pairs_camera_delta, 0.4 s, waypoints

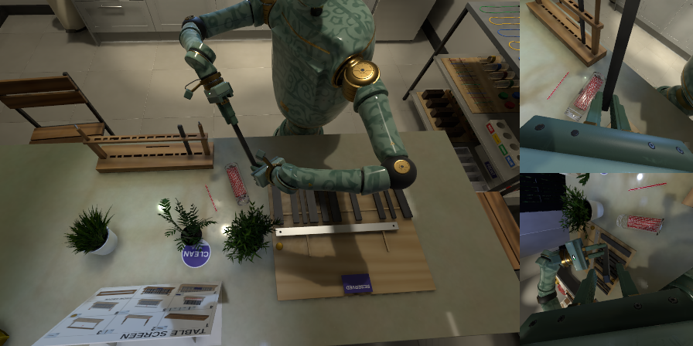R -94 -175 870, 40 82 41, -48 -20 86, 36. L -12 -22 940, -47 -18 86, 78 -54 31, 15. Base. Camera 1013, 2 -48 -88

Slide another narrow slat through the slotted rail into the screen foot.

R: position x=+2 y=+3 z=+2 rotation rx=-0.1 ry=+0.0 rz=+0.1 | L: position x=+0 y=+0 z=+0 grip=-15 | base forward=+0 left=+0 turn_left=+0.0
